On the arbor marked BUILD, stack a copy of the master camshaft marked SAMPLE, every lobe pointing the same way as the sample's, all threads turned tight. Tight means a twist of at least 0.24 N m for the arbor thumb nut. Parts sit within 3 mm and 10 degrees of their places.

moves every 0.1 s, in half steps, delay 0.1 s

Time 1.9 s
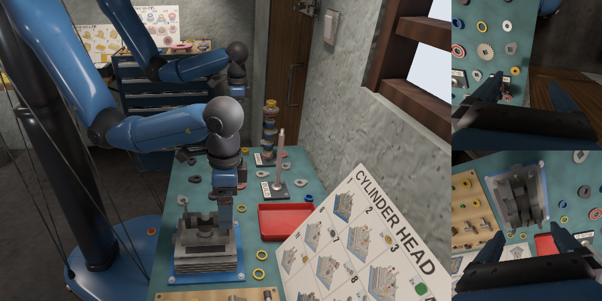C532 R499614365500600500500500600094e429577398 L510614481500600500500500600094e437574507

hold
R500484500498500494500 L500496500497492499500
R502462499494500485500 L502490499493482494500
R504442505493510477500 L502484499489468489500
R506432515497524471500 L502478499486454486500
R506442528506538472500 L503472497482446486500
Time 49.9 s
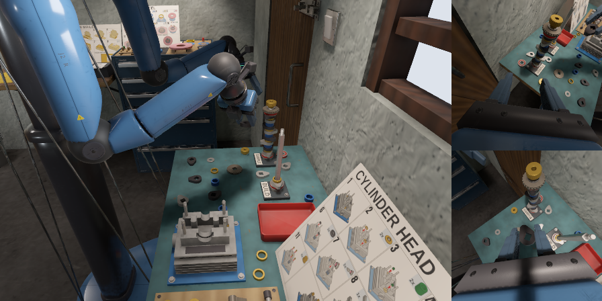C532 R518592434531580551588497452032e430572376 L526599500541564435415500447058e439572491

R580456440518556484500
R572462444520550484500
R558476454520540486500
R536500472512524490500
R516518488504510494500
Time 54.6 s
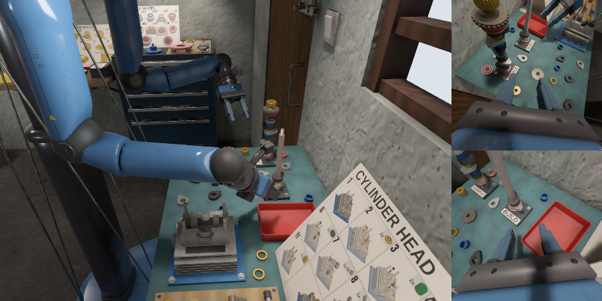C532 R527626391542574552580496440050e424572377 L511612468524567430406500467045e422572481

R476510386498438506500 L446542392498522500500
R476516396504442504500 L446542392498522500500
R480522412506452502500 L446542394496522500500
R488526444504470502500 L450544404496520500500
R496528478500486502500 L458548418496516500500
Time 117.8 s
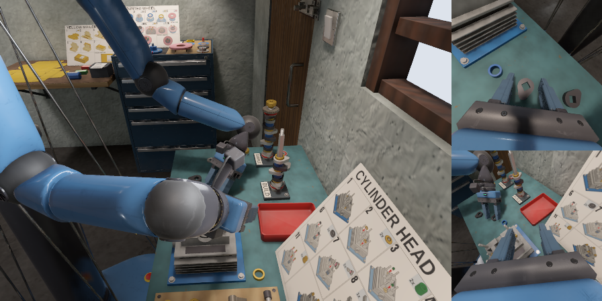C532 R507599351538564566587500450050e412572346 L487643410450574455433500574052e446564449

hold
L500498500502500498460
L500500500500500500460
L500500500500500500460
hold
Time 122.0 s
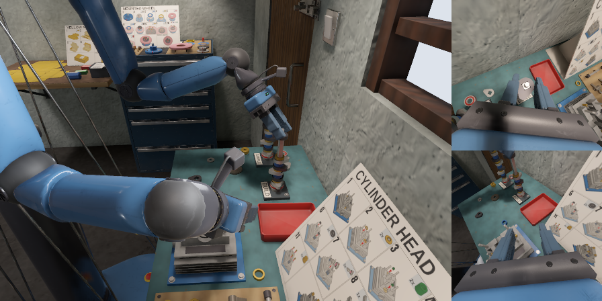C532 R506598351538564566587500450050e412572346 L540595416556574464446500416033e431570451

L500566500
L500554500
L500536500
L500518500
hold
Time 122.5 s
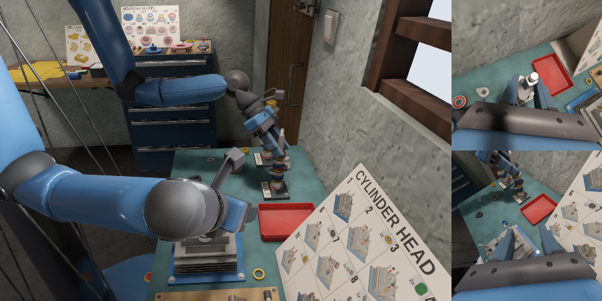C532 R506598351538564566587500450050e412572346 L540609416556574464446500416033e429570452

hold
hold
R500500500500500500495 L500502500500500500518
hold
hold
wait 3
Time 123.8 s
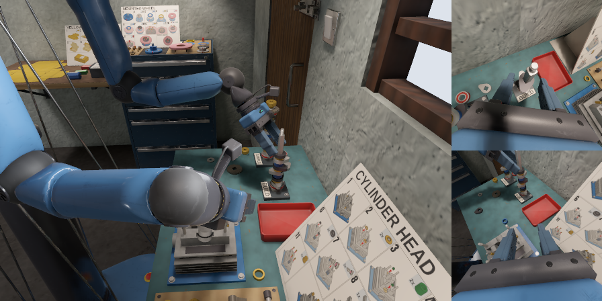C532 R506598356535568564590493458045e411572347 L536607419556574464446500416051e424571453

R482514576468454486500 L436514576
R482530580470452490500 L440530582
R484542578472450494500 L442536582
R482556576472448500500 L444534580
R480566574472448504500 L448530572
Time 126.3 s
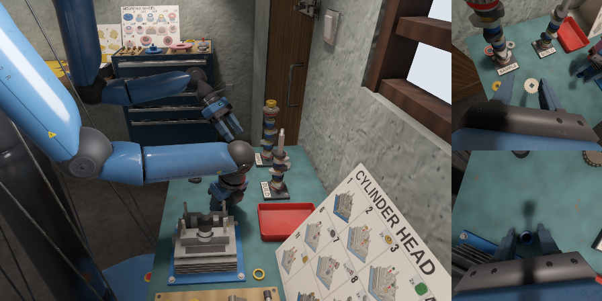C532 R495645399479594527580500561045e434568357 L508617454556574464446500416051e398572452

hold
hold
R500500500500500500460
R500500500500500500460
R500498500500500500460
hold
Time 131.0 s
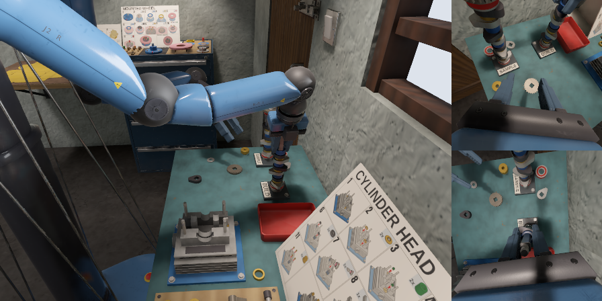C532 R538608420496594534599500513025e466548370 L508617454556574464446500416051e398572452

hold
hold
hold
hold
hold
R500494492 L500490494
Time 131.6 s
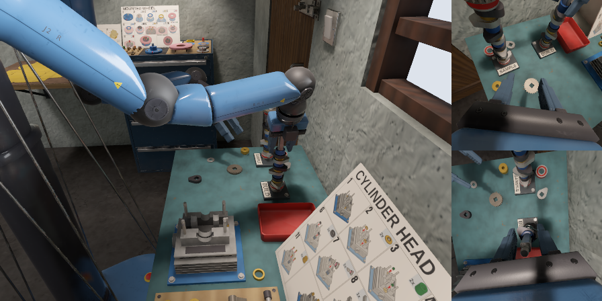C532 R538608420496594534599500513043e466548370 L508617454556574464446500416051e398572452

R502484476 L500472482
R508470456500500498500 L500448464
R514456436498498490500 L500424448
R522444424492494476500 L500412440
R532432420486488462500 L500410440
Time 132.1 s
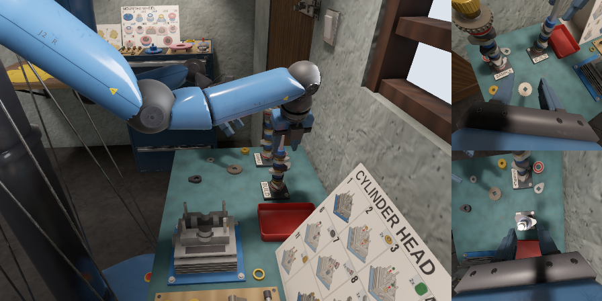C532 R540602411499594533599496513043e465551366 L508606447556574464446500416051e397572453

R536426420482484452500 L500418446
R538424420478484448500 L500440460
R538424422476486450500 L500464476
R536428428476488454500 L502484490
R530440440480490462500
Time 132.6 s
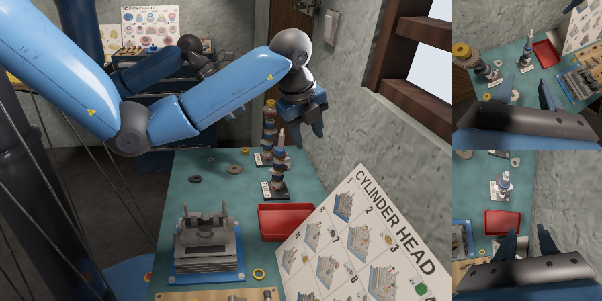C532 R549582389536591520587459529043e456558359 L508588434556574464446500416051e400572456

R524456456486492472500
R514474472490496482500
R506488488
hold
hold
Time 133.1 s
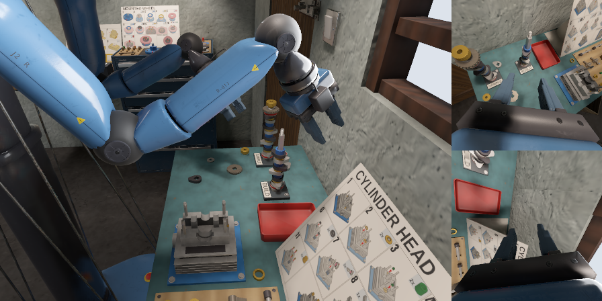C532 R554571378555583512574445540043e453560357 L508587434556574464446500416051e401572456

hold
hold
hold
B500504500
B500513500
B501523500
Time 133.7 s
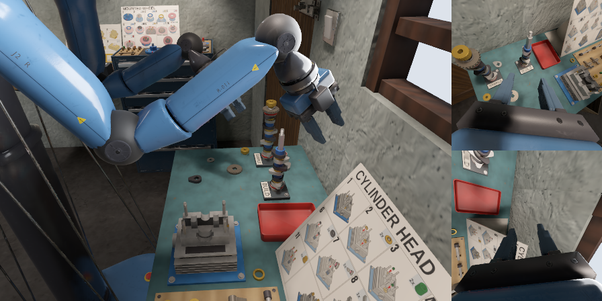C532 R555571379555583512574445540043e453560358 L508587435556574464446500416051e401572456

B501532500
B501540500
B502547500
L498500506 B502552499
B502555499
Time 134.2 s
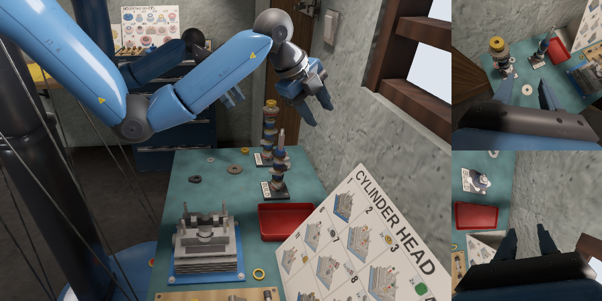C532 R555571400555583512574445540043e454560376 L509587456556574464446500416051e401572475

B502556500
B502556500
B502554500
B502550500
B502545500
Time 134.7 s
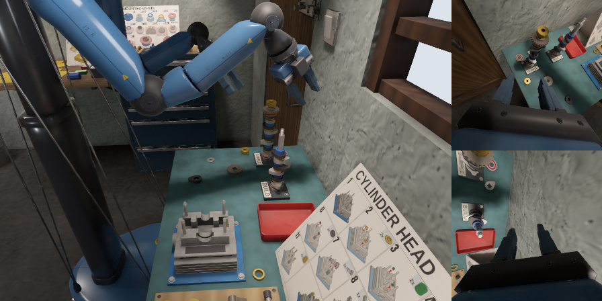C532 R556571431555583511574445540043e455560406 L510587487556574463446500416051e402572505

B501538499
B501530500
B501521500
B500511500
hold
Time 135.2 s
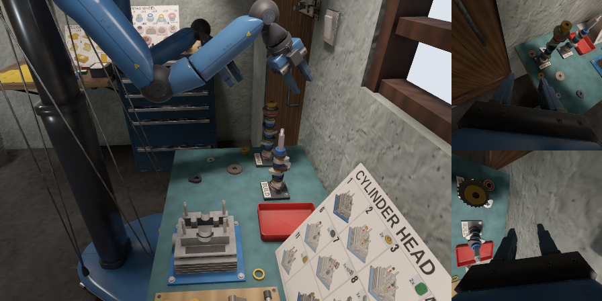C532 R557571448555583511574445540043e456560426 L511587504556574463445500416051e403572524

hold
hold
hold
hold
hold
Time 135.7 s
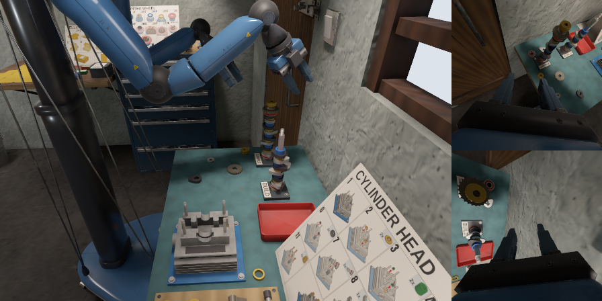C532 R557571447555583512574445540043e455560426 L511587503556574464445500416051e403572525

R500502502 L500504502
R500512498e500514500 L500512498e500514500
R498528496e500530500 L498526498e500530500
R498542498e500540500 L500540498e500540500
R500550500e496542500 L500550500e496540500
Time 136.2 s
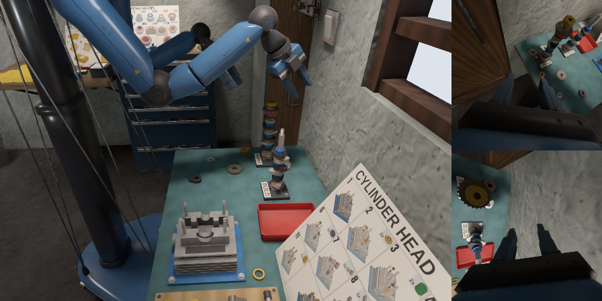C532 R557576447555583512574445540043e455563426 L511592504556574464445500416051e403575525

R502550502e496542500 L500550502e496540500
R500542502e500540500 L500542502e500540500
R498538500e500540500 L500538500e502540500
R498536500e500540500 L500536498e500540500
R500538498e500540500 L500538498e500540500
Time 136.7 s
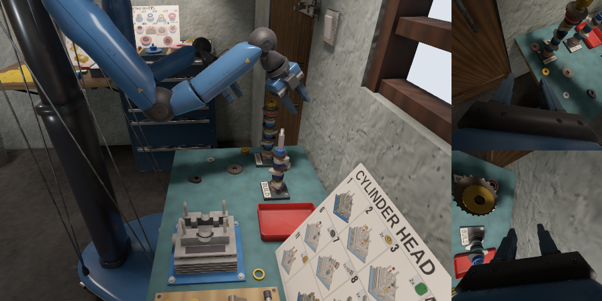C532 R557588448555583511574445540043e455575426 L511604504556574463445500416051e402586525

R500540500e500540500 L500540500e500540500
R500540500e500540500 L500540500e500540500
R500538500e500540500 L498538500e500540500
R500532500e504538500 L498532500e502542500
R500520500e506532502 L500520500e506536500
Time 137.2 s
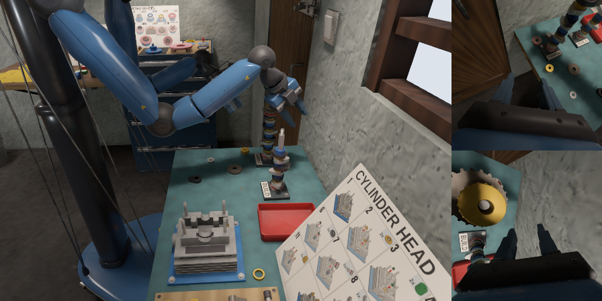C532 R557599448555583511574445540043e455586426 L511615503556574464445500416051e402597525

hold
hold
hold
hold
hold
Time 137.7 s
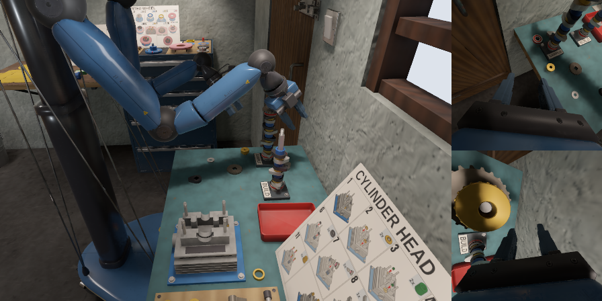C532 R557601447555583512574445540043e456590426 L511617503556574464445500416051e403602525

R496510500500500510520
R494522500500498524500
R492534502502496538500
R490544502502496548500
R486548502502496554500
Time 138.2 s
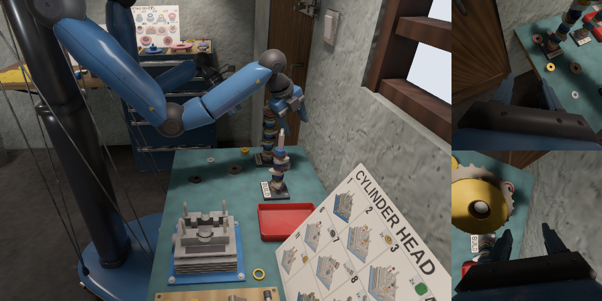C532 R556607448536592513583462541063e461586427 L511617503556574464445500416051e403602525

R484550502502496556500
R486562500502496550500
R490578500502496538500
R492586500502498520500
R496580500
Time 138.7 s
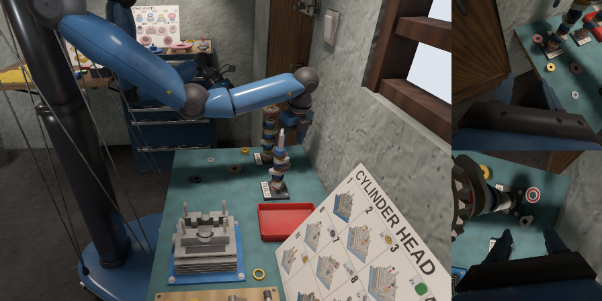C532 R553625448493599515590500544063e477573427 L511617503556574464445500416051e403602525

R498560500
R498538500
R500520500
R500510500500500500500
hold
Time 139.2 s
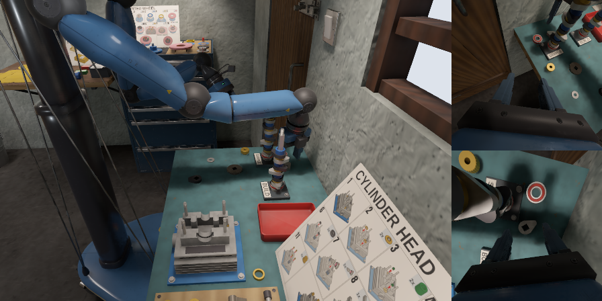C532 R552637448493598516590500544063e478572427 L511617503556574464445500416051e403602525

hold
hold
hold
R500516502500500500490
R500532504
R500536504
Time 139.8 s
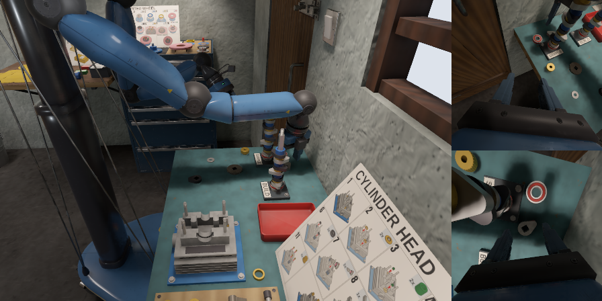C532 R552640448492598516590500544063e478572427 L511617503556574464445500416051e403602525

R500532502
R500518500
hold
hold
R498500500
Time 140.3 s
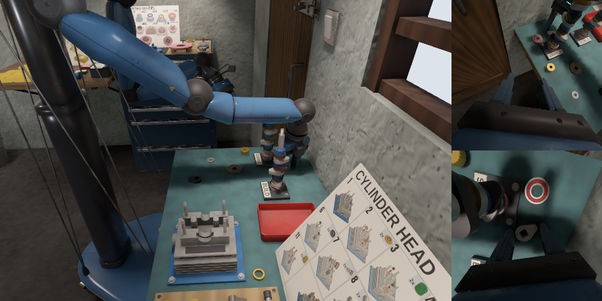C532 R552645449492598516590500544053e480570428 L511617503556574464445500416051e403602525

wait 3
R500500500500500500460
R500500500500500500460
R500498500500500500460
hold
R500500500500500500460
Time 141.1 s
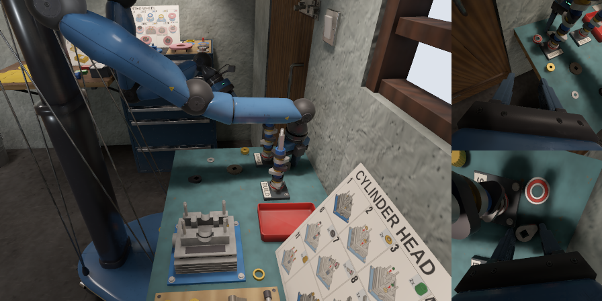C532 R552645449492598516590500544044e479570428 L511617503556574464445500416051e403602525

R500500500500500500490
R500486500500500500490
R500462500500500500490
R508434496502508494500
R520410490504518488500
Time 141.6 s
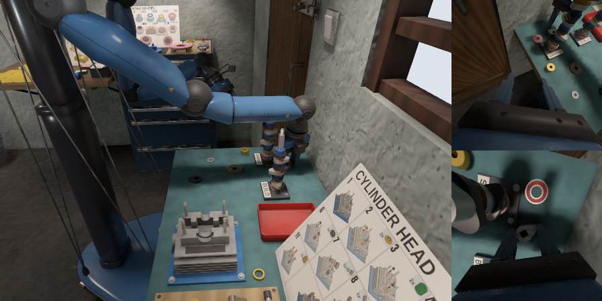C532 R552642449492598516590500544043e479571428 L511617503556574464445500416051e403602525

R526394486506524480500
R522388486506526472500
R518388502506524468500
R522386528506516464500
R516390558508510466500
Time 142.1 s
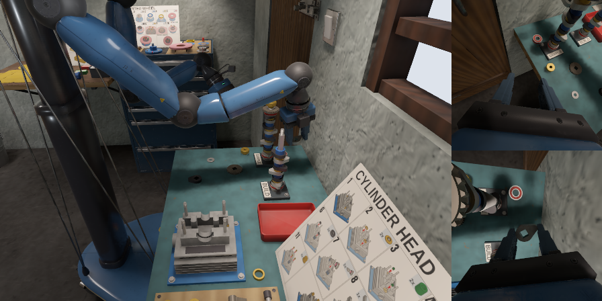C532 R558613447517596520595478524043e471579425 L511617503556574464445500416051e403602525

R502404584514506474500
R486434602516500486500
R472474610514494502500
R462516610506490518500
R454552600496484532500
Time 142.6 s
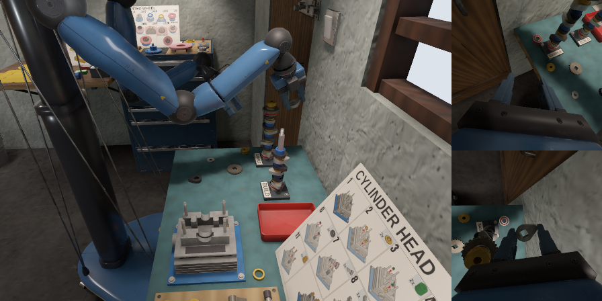C532 R557593470535589529590460517043e469579434 L511617503556574464445500416051e403602525

R448568580488478538500
R446566554482474540500
R454550526480476532500
R472526504484482520500
R488510492490488510500
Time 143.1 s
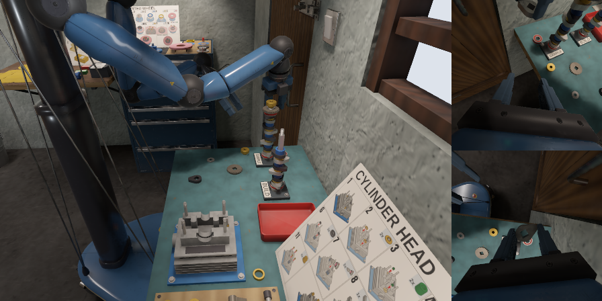C532 R544609488499598521592493538043e473571445 L511617504556574464445500416051e403602525

R494504492496494504500
R498500496498498502500
hold
hold
hold
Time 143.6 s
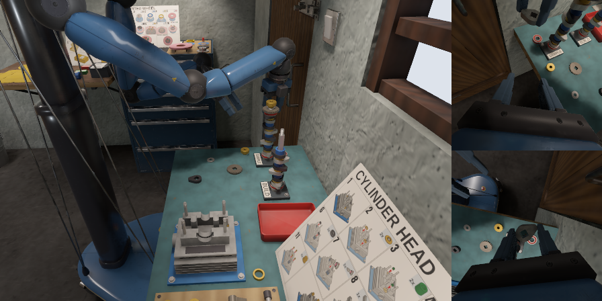C532 R542610487493599515590500543043e475569446 L511617503556574464445500416051e403602525

R498500500
hold
hold
hold
R500496500 L498496500
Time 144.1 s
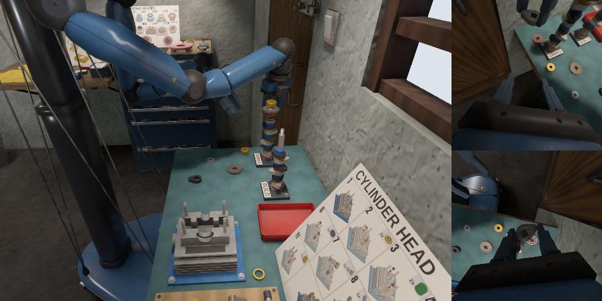C532 R542610487493599515590500543043e475569446 L511617503556574464445500416051e403602525

R500484500e500484500 L498486500e498486500
R500470500e500468500 L500472500e500468500
R500456500e500458500 L500458500e500458500
R498448500e502456500 L498448500e504458500
R498448500e502456500 L498450500e504460500
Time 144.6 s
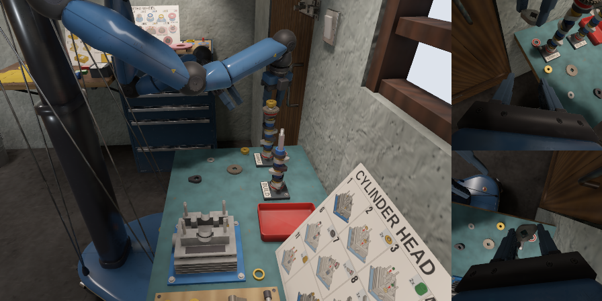C532 R542603487493599515590500543043e475564446 L511609503556574463445500416051e403596525

R500454500e502458500 L500454500e502460500
R500458500e500458500 L500458500e502460500
R500460500e500460500 L500460500e500460500
R500460500e500460500 L500460500e500460500
R500460500e500460500 L498460500e500460500
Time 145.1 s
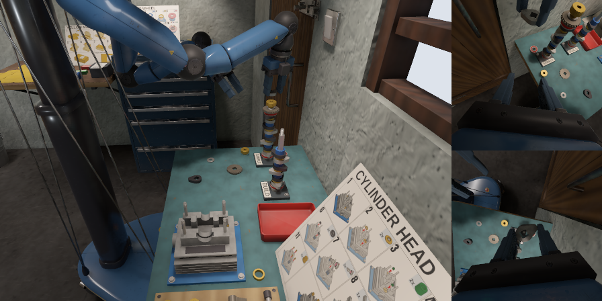C532 R542591487493599515590500543043e475552446 L511597503556574464445500416051e404585525

R498462500e500460500 L498462500e498460500
R498462500e500460500 L500462500e498460500
R500466500e498460498 L500468500e496458500
R500478500e498470498 L500480500e494466500
hold
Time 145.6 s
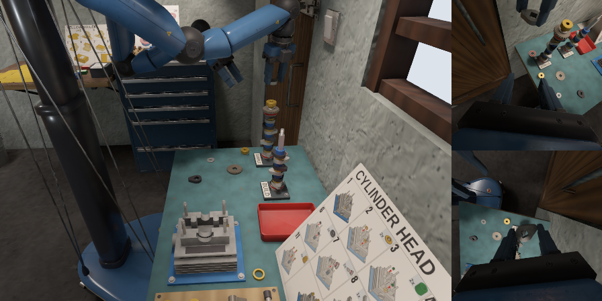C532 R542581487493599516590500543043e475541446 L511587504556574464445500416051e403574525

hold
hold
L500496500
hold
B500498500
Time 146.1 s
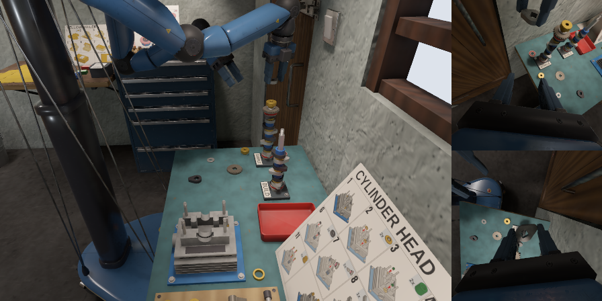C532 R542581487493599515590500543043e475539446 L511587504556574464445500416051e403572525

B500492500
B499482500
B499472500
B499463500
B499455500
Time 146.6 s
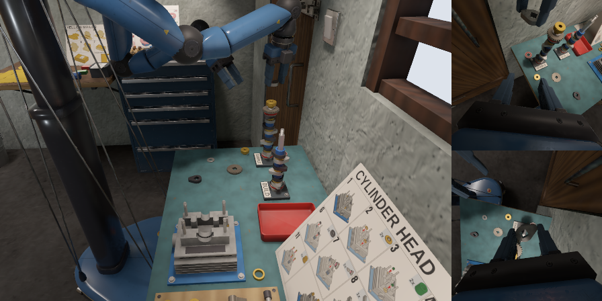C532 R542581480493599515590500543043e475539439 L510587496556574463445500416051e403572518

B498449500
B498445500
B499442500
B499442501
B498444501
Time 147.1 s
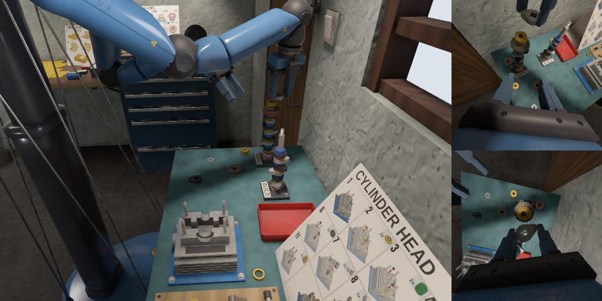C532 R541580449493599515590500543043e474539411 L509587465556574464445500416051e402572490

R500498500 B498446500
B499451500
B499458500
B499467500
B499476500
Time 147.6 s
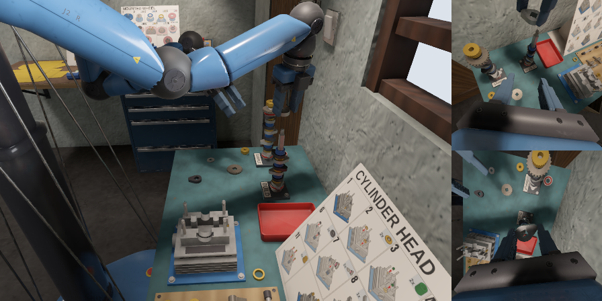C532 R540580421493598516590500543043e473539383 L509587437556574464446500416051e401572462

B500486500
hold
hold
hold
hold
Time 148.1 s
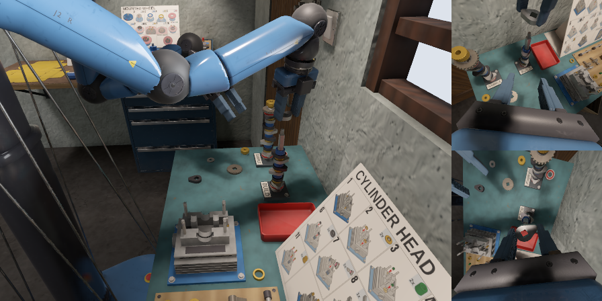C532 R540580417493599515590500543043e473539376 L509587434556574464446500416051e401572455

hold
hold
R498500498500488500500 L484518496502512502512
R498502502498474500500 L466540496502526504500
R496502506498458498500 L448562498500540504500
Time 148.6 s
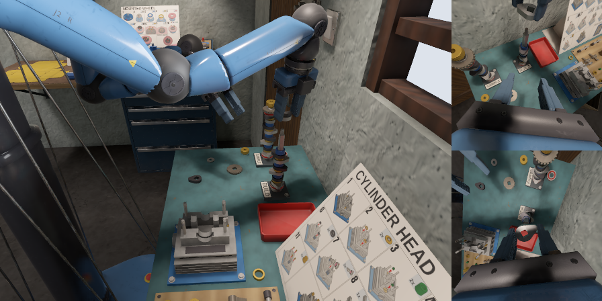C532 R540581417492599515587500549043e473539376 L506590433553575461440500420051e400572455

R494502506500448498500 L434578496500550506500
R492504502500440500500 L424588494496558504500
R494504500500438500500 L420592490492562500500
R496506500500442502500 L420592490488562496500
R496508500500450502500 L420590492486560494500
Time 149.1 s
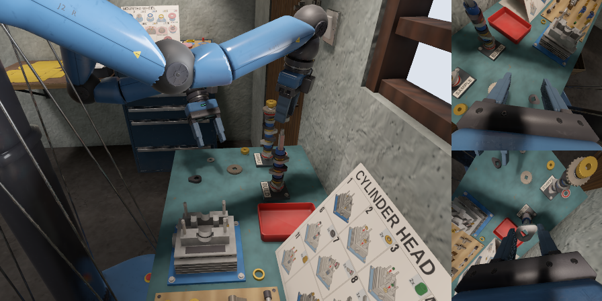C532 R538582418486599509551500586043e475536378 L487613431525574437409497459063e394571452

R498518502502466502500 L430584494484550492500
R498528502500484500500 L446576496486540492500
R498520500 L468560500492524494500
R500508500500498500500 L488540500
L496522500500502500500
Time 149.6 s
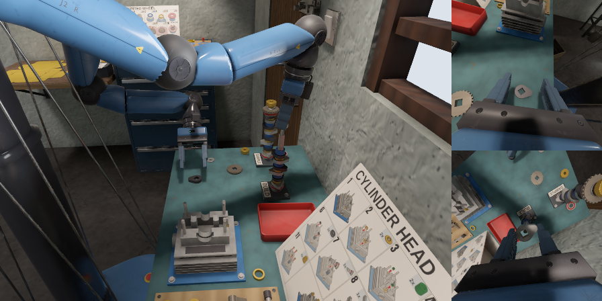C532 R538587418484599505531500595043e475534380 L473633430504564424400500494063e397571451

L500510500
R498500500
L500500500
hold
R500498500
hold
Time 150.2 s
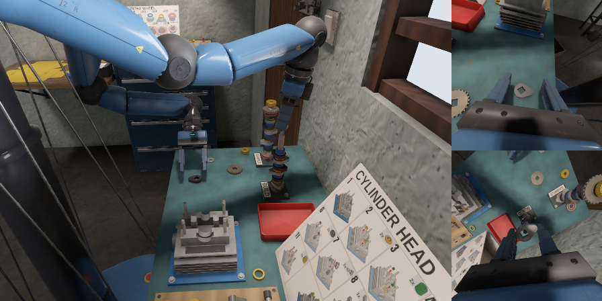C532 R538587418483598505531500595043e476534380 L473635430504564424400500495063e398571451

hold
R502510500500502500500
R506520500
R504524498500502500500
R502524500
R500528500
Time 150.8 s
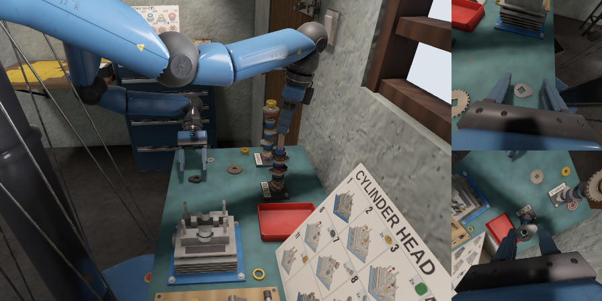C532 R538591418483598505532500595043e476533380 L473635430504564424400500495063e398571451

R500530500
R500540500
R500546500
R500540500
R500528500
